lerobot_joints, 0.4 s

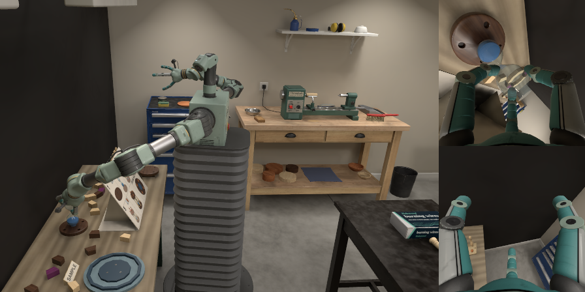R joints 95 114 -65 138 -138 57 -37, 385 -514 586, 96 -19 -19, -24 -92 -29, 142, tips 0 -82 147, 71 41 147, -71 41 147. L joints 74 52 -106 69 -51 33 -14, 626 319 135, 46 -51 -73, 89 31 34, 48, tips 0 32 146, 27 -15 146, -28 -16 146. Torso joints 497. Base. Camera -138 1693 1014, 6 -93 -37, -100 -8 4
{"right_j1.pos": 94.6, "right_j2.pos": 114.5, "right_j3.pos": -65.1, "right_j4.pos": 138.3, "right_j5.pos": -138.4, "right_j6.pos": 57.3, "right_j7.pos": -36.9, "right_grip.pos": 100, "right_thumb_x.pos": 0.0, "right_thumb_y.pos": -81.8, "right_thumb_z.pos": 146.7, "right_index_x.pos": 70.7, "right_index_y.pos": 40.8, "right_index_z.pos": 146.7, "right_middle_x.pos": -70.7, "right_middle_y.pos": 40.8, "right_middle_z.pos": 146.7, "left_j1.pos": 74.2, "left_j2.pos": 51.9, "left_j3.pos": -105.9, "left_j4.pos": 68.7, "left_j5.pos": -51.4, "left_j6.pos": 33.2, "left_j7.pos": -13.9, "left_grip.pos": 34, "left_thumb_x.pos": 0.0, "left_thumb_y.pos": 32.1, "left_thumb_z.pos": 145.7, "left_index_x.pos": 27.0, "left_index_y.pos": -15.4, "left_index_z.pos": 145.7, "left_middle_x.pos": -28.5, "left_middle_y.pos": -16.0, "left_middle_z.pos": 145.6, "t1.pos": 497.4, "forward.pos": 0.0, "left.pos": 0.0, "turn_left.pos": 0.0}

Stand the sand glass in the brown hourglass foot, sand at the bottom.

{"right_j1.pos": 94.6, "right_j2.pos": 114.4, "right_j3.pos": -65.1, "right_j4.pos": 138.3, "right_j5.pos": -138.5, "right_j6.pos": 57.3, "right_j7.pos": -36.9, "right_grip.pos": 100, "right_thumb_x.pos": 0.0, "right_thumb_y.pos": -81.8, "right_thumb_z.pos": 146.7, "right_index_x.pos": 70.7, "right_index_y.pos": 40.8, "right_index_z.pos": 146.8, "right_middle_x.pos": -70.7, "right_middle_y.pos": 40.8, "right_middle_z.pos": 146.8, "left_j1.pos": 72.5, "left_j2.pos": 51.3, "left_j3.pos": -104.7, "left_j4.pos": 67.2, "left_j5.pos": -50.6, "left_j6.pos": 33.4, "left_j7.pos": -15.6, "left_grip.pos": 23, "left_thumb_x.pos": 0.0, "left_thumb_y.pos": 11.7, "left_thumb_z.pos": 137.6, "left_index_x.pos": 4.2, "left_index_y.pos": -1.1, "left_index_z.pos": 134.7, "left_middle_x.pos": -4.3, "left_middle_y.pos": 1.8, "left_middle_z.pos": 133.6, "t1.pos": 497.4, "forward.pos": 0.0, "left.pos": 0.0, "turn_left.pos": 0.0}
